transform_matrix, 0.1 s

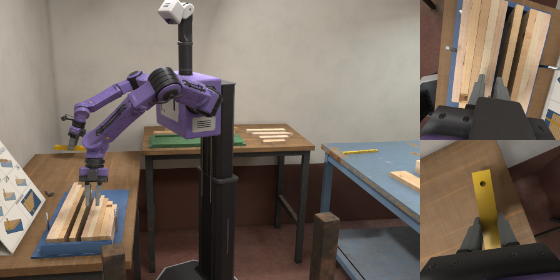R 454 -580 880, 28 -18 -94, -54 -84 0, 31. L 539 277 918, 17 25 -95, 93 -36 7, 22. Base. Camera 815 1661 1530, -45 -85 -27, -88 47 1
right matrix: 0.794 -0.541 0.276 0.454 -0.511 -0.841 -0.179 -0.580 0.329 0.001 -0.944 0.880; gripper: 0.031
left matrix: 0.322 0.931 0.170 0.539 0.901 -0.357 0.248 0.277 0.292 0.073 -0.954 0.918; gripper: 0.022
base: 0.000 0.000 0.000

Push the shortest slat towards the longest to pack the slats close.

right matrix: 0.693 -0.679 0.241 0.465 -0.641 -0.734 -0.224 -0.525 0.329 0.001 -0.944 0.889; gripper: 0.020
left matrix: 0.309 0.917 0.251 0.490 0.927 -0.350 0.137 0.302 0.213 0.190 -0.958 0.915
